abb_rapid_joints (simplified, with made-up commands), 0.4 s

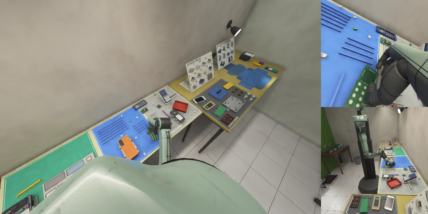R joints -42 -2 117 18 -85 -18, 351 356 20, -11 1 -99, 42 91 -4, 28, tips 22 24 128, 22 89 130, 8 52 90, -13 48 80. Torso joints 614. Base. Head 40 52. Camera 88 49 805, 47 40 -78, 64 -76 0
MoveAbsJ [-41.8,-1.5,116.9,17.7,-84.6,-18.0], v10, fine, tool0;
g_MoveTo 27.6;
Set_thumb [22.0,24.0,128.5];
Set_index [22.0,89.0,130.1];
Set_middle [8.1,52.5,89.7];
Set_ring [-13.4,48.5,79.6];
Set_torso [613.7];
Set_base [0.0,0.0,0.0];
Set_head [40.1,51.6];

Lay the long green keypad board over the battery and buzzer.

MoveAbsJ [-42.5,-2.3,116.5,17.6,-83.0,-17.2], v30, fine, tool0;
g_MoveTo 27.8;
Set_thumb [22.0,23.8,128.5];
Set_index [22.0,88.9,129.9];
Set_middle [8.1,52.5,89.9];
Set_ring [-13.4,48.2,80.2];
Set_base [-0.1,0.0,0.0];
